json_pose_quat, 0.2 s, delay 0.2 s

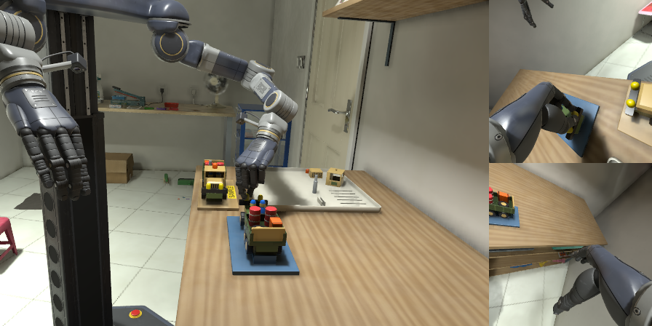R 400 -287 203, 0 0 -100, 100 0 0, 96, tips 15 -12 123, 21 106 124, 4 106 125, -13 107 122, -28 104 102. L 446 139 81, 2 -1 -100, -6 100 -2, 0, tips 15 -36 124, 16 -57 125, 6 -45 63, -10 -43 56, -22 -42 51. Base. Camera 928 -538 387, -57 78 -27, 80 60 6
{"right": {"position": [0.400, -0.287, 0.203], "rotation": [0.002, -0.707, -0.707, 0.000], "gripper": 0.096, "thumb": [0.015, -0.012, 0.123], "index": [0.021, 0.106, 0.124], "middle": [0.004, 0.106, 0.125], "ring": [-0.013, 0.107, 0.122], "little": [-0.028, 0.104, 0.102]}, "left": {"position": [0.446, 0.139, 0.081], "rotation": [0.008, -0.031, 0.999, -0.008], "gripper": 0.000, "thumb": [0.015, -0.036, 0.124], "index": [0.016, -0.057, 0.125], "middle": [0.006, -0.045, 0.063], "ring": [-0.010, -0.043, 0.056], "little": [-0.022, -0.042, 0.051]}, "base": [0.000, 0.000, 0.000]}

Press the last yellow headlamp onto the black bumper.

{"left": {"position": [0.447, 0.139, 0.071], "thumb": [0.017, -0.054, 0.118], "index": [0.019, -0.041, 0.119], "ring": [-0.011, -0.042, 0.056], "little": [-0.022, -0.042, 0.050]}}
